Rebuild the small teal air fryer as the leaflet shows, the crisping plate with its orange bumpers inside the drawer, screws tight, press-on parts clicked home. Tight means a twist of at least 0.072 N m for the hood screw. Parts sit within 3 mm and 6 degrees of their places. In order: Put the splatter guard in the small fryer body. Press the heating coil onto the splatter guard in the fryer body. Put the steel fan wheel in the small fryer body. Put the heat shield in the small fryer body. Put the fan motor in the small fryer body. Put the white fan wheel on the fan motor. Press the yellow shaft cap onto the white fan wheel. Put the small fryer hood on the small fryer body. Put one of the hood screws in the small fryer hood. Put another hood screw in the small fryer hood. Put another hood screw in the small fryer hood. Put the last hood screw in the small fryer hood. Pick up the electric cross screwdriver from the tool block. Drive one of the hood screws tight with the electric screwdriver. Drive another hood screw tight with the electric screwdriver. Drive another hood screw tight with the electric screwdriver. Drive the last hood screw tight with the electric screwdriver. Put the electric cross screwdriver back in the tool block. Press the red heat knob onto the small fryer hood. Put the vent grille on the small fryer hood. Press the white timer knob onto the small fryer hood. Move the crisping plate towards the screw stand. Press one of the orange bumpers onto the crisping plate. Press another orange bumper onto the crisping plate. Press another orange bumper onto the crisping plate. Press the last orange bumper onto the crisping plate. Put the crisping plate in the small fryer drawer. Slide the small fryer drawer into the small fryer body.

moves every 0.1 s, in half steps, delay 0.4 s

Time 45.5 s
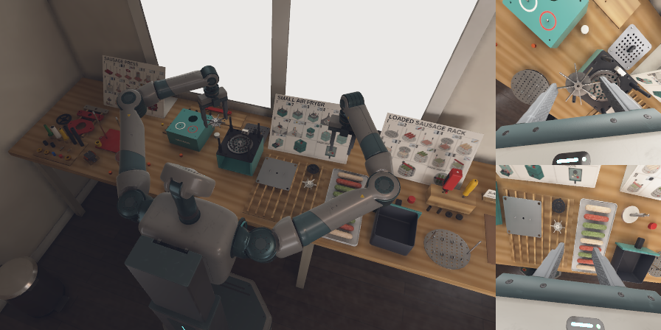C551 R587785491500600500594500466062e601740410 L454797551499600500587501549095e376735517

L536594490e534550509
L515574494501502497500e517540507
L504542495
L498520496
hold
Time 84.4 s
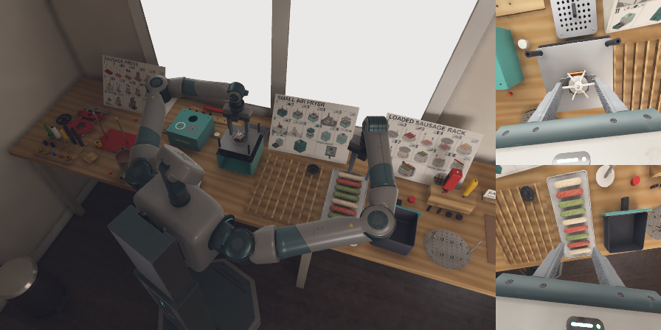C551 R601785460500600500580500440062e590741379 L478814546500600500595500468071e393746552

L486446506500498500500
L465448516500494500500
L438462534500488500460
L407478551500482500460e414496496
L388494564500476500465
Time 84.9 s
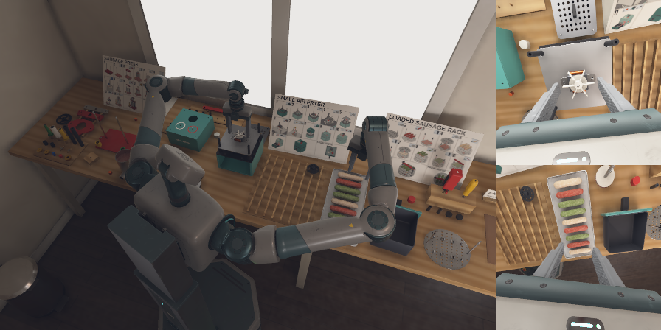C551 R601785461500600500580500440062e590741379 L478811546500600500595500468084e393745552

L377504570500474500500
L376510571500474500500
L374514570500474500500
L377516570500474500500
L377518570500474500500e408522476
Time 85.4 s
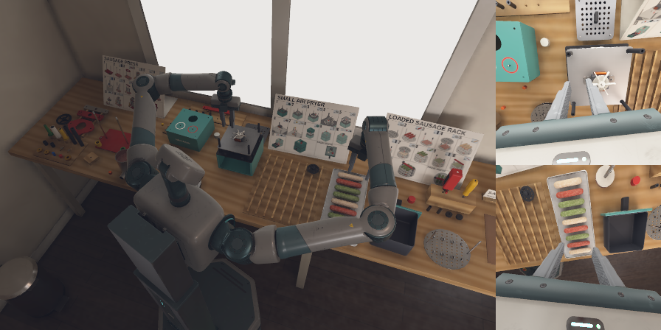C551 R601785460500600500580500440062e590741379 L465805553500600500597500477034e380743551

L379520568501474501500
L379522568501474501500
L379526568501474501500
L379528568501476501500
L379530568501476501500
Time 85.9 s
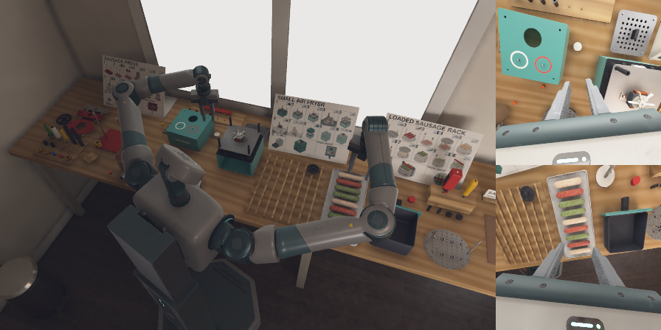C551 R601785461500600500580500440062e590741379 L437809570501600500600499498034e357749547

L379532568501476501500e443520472
L380534567500474500500
L380536567501474501500
L381540565501474501500
L383544564501476501500
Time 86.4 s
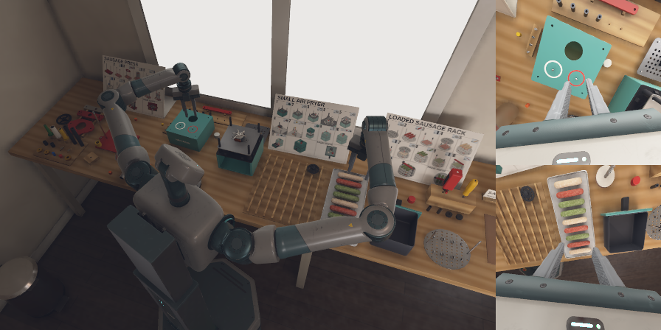C551 R601785461500600500580500440062e590741379 L412815585501600500599500516034e340754541

L384548565501476501500
L387554563501476501500
L391562561501478501500
L394572558501478501500e503516503
L408582553503480500500e507514504
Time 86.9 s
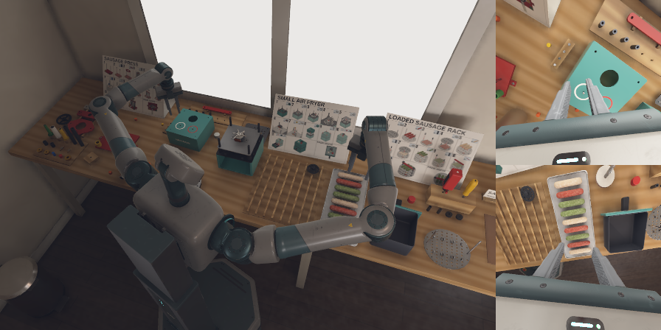C551 R601785461500600500580500440062e590741379 L390822598500600500595500532034e331759536

L428592541503484500500
L451592527
L475580514
L490556504501498501500
L499530499
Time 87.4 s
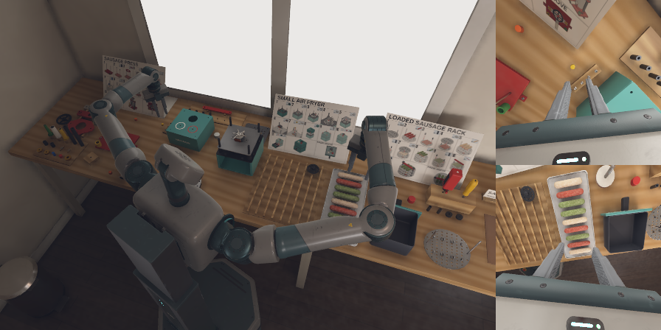C551 R601785461500600500580500440062e590741379 L366838612501600499588500548034e329763535

hold
hold
hold
hold
hold
